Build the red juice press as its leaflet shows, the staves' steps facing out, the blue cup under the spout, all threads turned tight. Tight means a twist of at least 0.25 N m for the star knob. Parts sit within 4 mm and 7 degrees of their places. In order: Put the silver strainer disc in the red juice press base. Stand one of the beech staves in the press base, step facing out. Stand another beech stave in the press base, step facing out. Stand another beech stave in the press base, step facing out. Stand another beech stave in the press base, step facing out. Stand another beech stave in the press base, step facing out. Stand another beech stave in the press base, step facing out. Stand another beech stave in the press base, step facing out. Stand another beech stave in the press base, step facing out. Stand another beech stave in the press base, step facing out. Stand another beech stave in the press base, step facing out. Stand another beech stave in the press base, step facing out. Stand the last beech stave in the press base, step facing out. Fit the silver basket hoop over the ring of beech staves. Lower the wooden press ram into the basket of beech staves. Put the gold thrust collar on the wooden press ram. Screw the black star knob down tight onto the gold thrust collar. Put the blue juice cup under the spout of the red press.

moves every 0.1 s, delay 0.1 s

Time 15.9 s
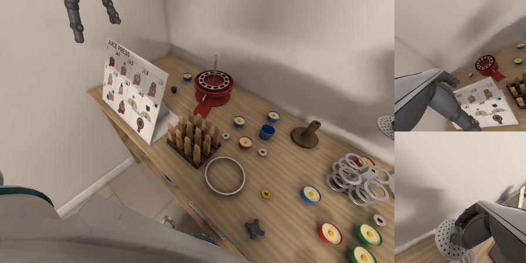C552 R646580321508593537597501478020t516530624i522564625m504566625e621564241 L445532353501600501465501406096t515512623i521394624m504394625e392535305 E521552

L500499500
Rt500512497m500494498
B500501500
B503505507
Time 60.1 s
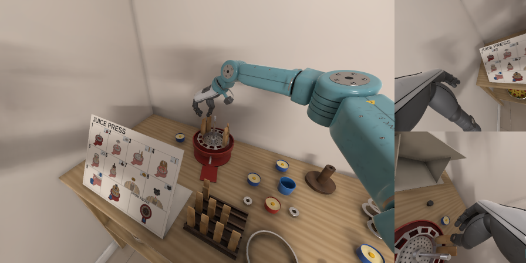C538 R509583390505597523403500525018t515530624i521563626m504564626e576533321 L379538282500600501534501406096t515512623i521394624m504394625e370541211 E480537

R503502435498463500500e529503490
R503504436498463499500
R503513438498462499500
R503521441498462499500
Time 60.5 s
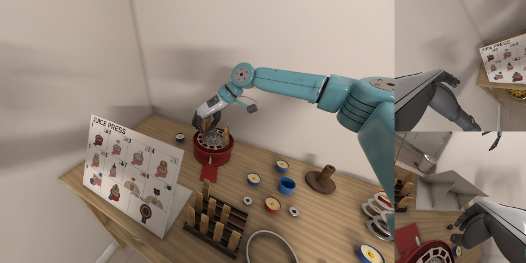C538 R510584363494597522404500472018t515530624i521563626m504564626e589534317 L379538282500600501534501406096t515512623i521394624m504394625e370541211 E480537

R502531446498462499500
R502537451498464499500e498516501
R502537459498469499500e495514502
R501531468499475500500e493512503
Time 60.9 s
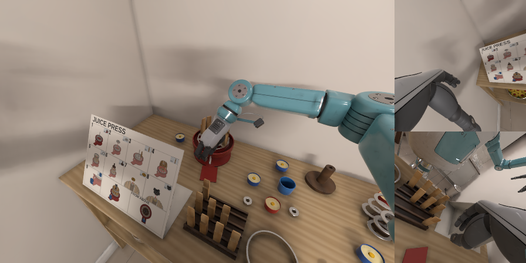C538 R511595340484598515433501426018t515530624i521563626m504564626e591541316 L379537282500600501534501406096t515512623i521394624m504394625e370541211 E480537

R500523481499485500500
R500516492499494499500
R500508498500498499500
R500503500
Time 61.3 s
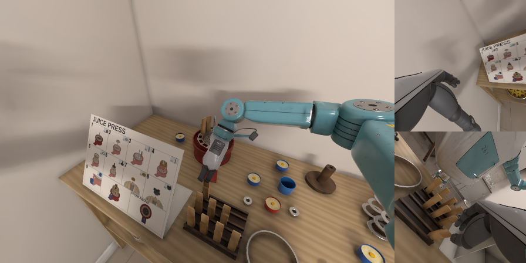C538 R511605331482598510453500412018t515530624i521563626m504564626e589545317 L379537282500600501534501406096t515512623i521394624m504394625e370541211 E480537

hold
hold
R500500500
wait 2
R500510500
R500520500t500503500i500496500m500497500
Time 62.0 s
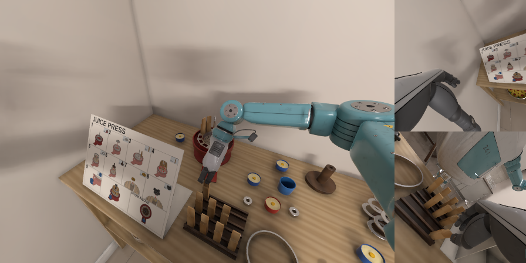C538 R511606331482598510453500412018t515530624i521563626m504564626e589545317 L379537282500600501534501406096t515512623i521394624m504394625e370541211 E480537

R500522500t500505500i500494500m500495500
R500518500i500494500m500495500
R500510500t500504500i500494499m500494499
Rt500504500i500494499m500494499
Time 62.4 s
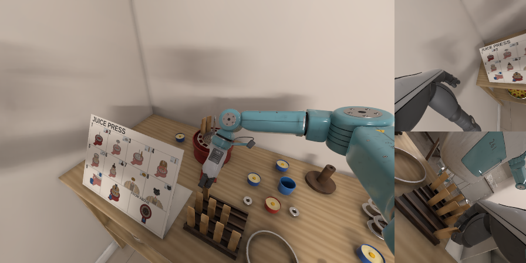C538 R511613330482598510453500412011t515533624i521559626m504560626e588549317 L379537282500600501534501406096t515512623i521394624m504394625e370541211 E480537

R500500500t500504500i500494500m500495500
Rt500501500i500499500m500501500
Rt501505498i499498498m500500499
Rt501509496i499496497m500499498
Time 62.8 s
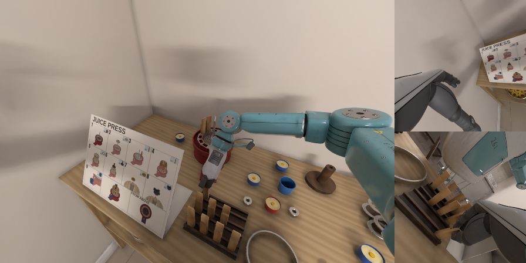C538 R511615330482598510453500412005t515535625i522554626m504556626e588550317 L379537282500600501534501406096t515512623i521394624m504394625e370541211 E480537

Rt501511496i499494497m500497498
Rm500497499
Rt501509498
R499500500i500493498
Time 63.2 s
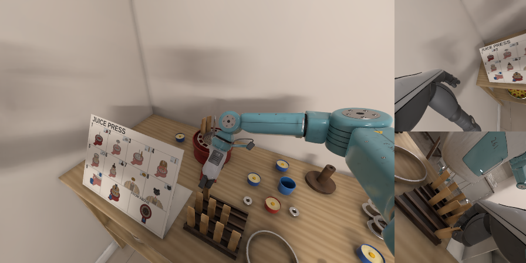C538 R511615330482598510453500412004t515537624i521555625m504556625e588550317 L379537282500600501534501406096t515512623i521394624m504394625e370541211 E480537

hold
hold
hold
R500491500
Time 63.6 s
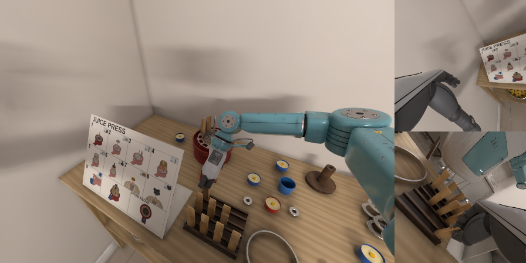C538 R511615330482598510453500412004t515537624i521555625m504556625e587550317 L379537282500600501534501406096t515512623i521394624m504394625e370541211 E480537

R500480501500501501500
R500464508500506501500e506482499
R499454517500512500500e504477500
R497453532500521500500e501478501
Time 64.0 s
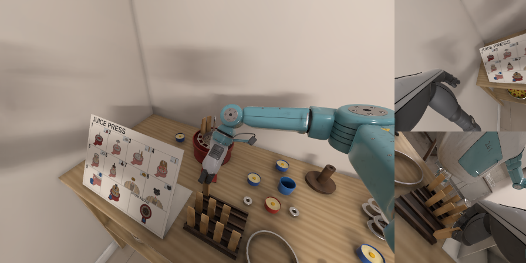C538 R511609331481598510452500412004t515537624i521555625m504556625e589546316 L379537282500600501534501406096t515512623i521394624m504394625e370541211 E480537

R496459545499528500500e500482500
R495469555499533500500e494485502
R495478560500535500500
R495489563501535500500
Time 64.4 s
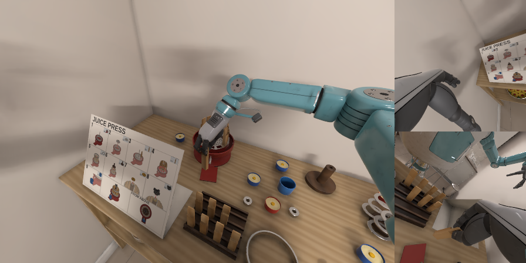C538 R509590350487598516422499438004t515537624i521555625m504556625e588538317 L379537282500600501534501406096t515512623i521394624m504394625e370541211 E480537

R494496565501535500500
R494500565501534500500e469496510
R494502564501533500500e464498509
R495505555501529500500e462500508
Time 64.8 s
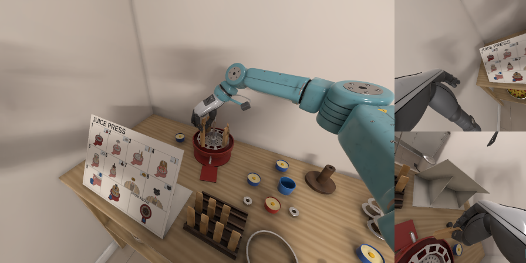C538 R507587377496598519401500484004t515537624i521555625m504556625e578536320 L379538282500600501534501406096t515512623i521394624m504394625e370541211 E480537

R496511543501522499500
R498513526502513499500
R499515510
R500510503501501500500
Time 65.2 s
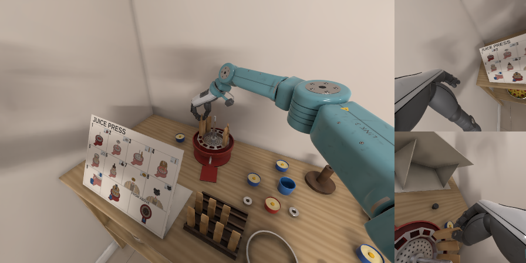C538 R506590395503598520401500517004t515537624i521555625m504556625e564538323 L379538282500600501534501406096t515512623i521394624m504394625e370541211 E480537

hold
R499501500
hold
hold
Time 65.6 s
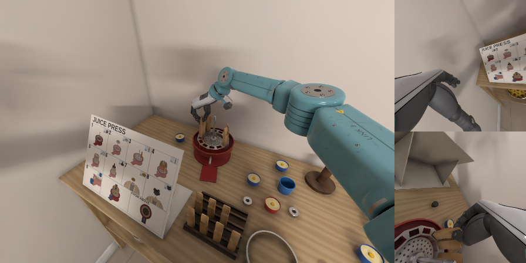C538 R506592396503598521402500518004t515537624i521555625m504556625e563539323 L379538282500600501534501406096t515512623i521394624m504394625e370541211 E480537

hold
R500500500501502500500
R498500500502505500500
R498501499502506501500
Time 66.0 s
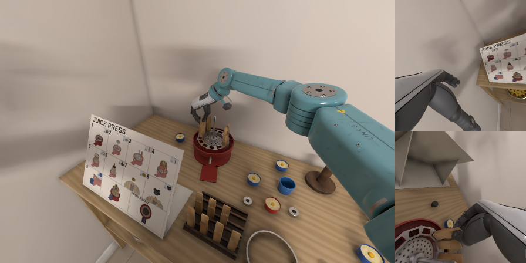C538 R506592396504598522402500520004t515537624i521555625m504556625e564539323 L379538282500600501534501406096t515512623i521394624m504394625e370541211 E480537

R499504499
R500506500
R500507500
R500506500
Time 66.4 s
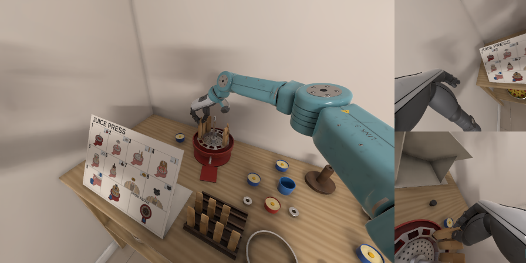C538 R505594396504597523403498524004t515537624i521555625m504556625e566539323 L379538282500600501534501406096t515512623i521394624m504394625e370541211 E480537

R500505500
R500505500
R500506500
R500506500t500505498i499496498m500498499
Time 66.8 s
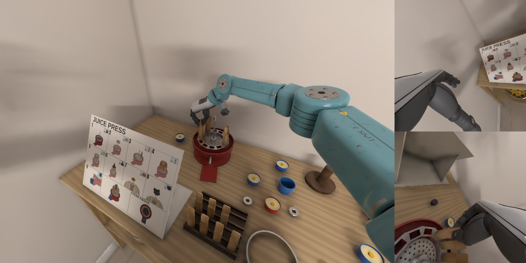C538 R505596396504597523403498524004t515537624i521555625m504556625e566540323 L379538282500600501534501406096t515512623i521394624m504394625e370541211 E480537

R500506500t500501500i500499500m500499500
R500505500t500499500i500501500m500501500
R500503500t500499500i500502500m500502500
Rt500498500i500502500m500503500
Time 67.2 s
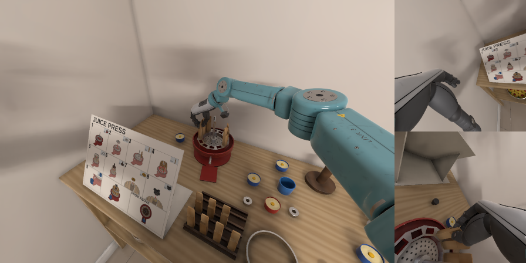C538 R505599396504597523403498524006t515535625i521556626m504557625e566542323 L379538282500600501534501406096t515512623i521394624m504394625e370541211 E480537

Rt500497500i500503500m500503500
Rt500495500i500506500m500505500
Rt500497500
Ri500504500
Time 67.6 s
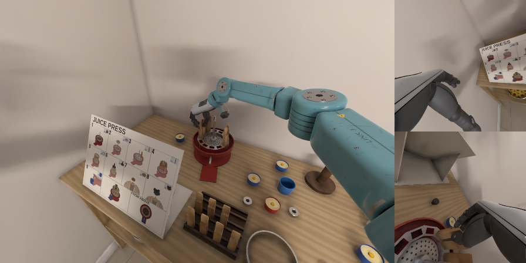C538 R505599396504597523403498524012t515532624i521559626m504560625e566542323 L379538282500600501534501406096t515512623i521394624m504394625e370541211 E480537

hold
R500499500
R500498500
R500492499
R500483498500499500500
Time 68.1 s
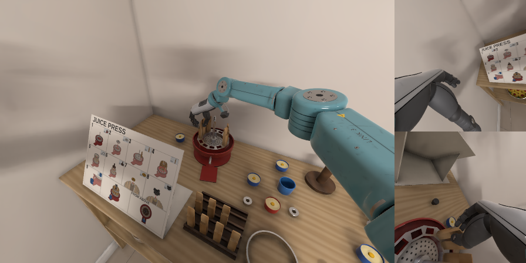C538 R505599396504597523403498524017t515531624i521563626m504563625e566542323 L379538282500600501534501406096t515512623i521394624m504394625e370541211 E480537

R505477484501493499500
R513476463502485499500e544480491
R518478446503479500500
R519482436503475500500
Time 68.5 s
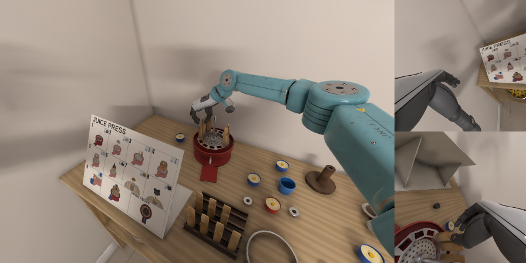C538 R508590388502597525401499513017t515531624i521563626m504563625e575536321 L379538282500600501534501406096t515512623i521394624m504394625e370541211 E480537

R514488432503473500500
R508492430503473500500e540500480
R502497429502473500500e531500482
R497502429502472501500e521503487
